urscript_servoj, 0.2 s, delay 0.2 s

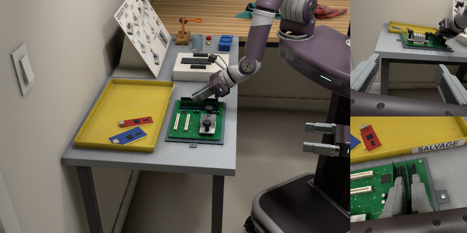R joints -19 -3 96 66 69 -43 156, 470 -201 850, 66 -45 -60, -57 -82 -1, 15. L joints 59 62 32 116 -100 -79 149, 316 194 874, 70 -71 -7, -71 -70 -2, 94. Torso joints 689. Base. Camera 1089 895 1609, -36 -75 -55, -89 46 -3
servoj([-0.3237, -0.0456, 1.6778, 1.1517, 1.2120, -0.7529, 2.7284]) # right
rq_move(215) # right
servoj([1.0285, 1.0764, 0.5606, 2.0289, -1.7538, -1.3852, 2.6007]) # left
rq_move(0) # left
set_torso([0.689])
set_base([0.000, 0.000, 0.0000])

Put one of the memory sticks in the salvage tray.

servoj([-0.3226, -0.0109, 1.6803, 1.1334, 1.1888, -0.7575, 2.7569]) # right
set_base([0.000, 0.000, 0.0006])
